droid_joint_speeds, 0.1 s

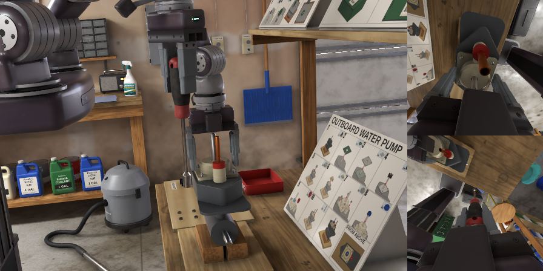R joints 23 -2 25 115 0 43 -58, 330 -306 432, -1 0 -100, 58 -82 -1, 32. L joints -39 47 25 76 0 31 -50, 409 -97 229, 0 0 -100, -100 0 0, 84. Torso joints 998. Base. Camera 267 -1110 533, 12 97 -23, 99 -14 -7

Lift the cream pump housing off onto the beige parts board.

[0.00, 0.00, 0.00, 0.00, 0.00, 0.00, 0.00, 0.76, 0.00, 0.00, 0.00, 0.00, 0.00, 0.00, 0.00, 0.53, 0.000, 0.000, 0.000, 0.00]
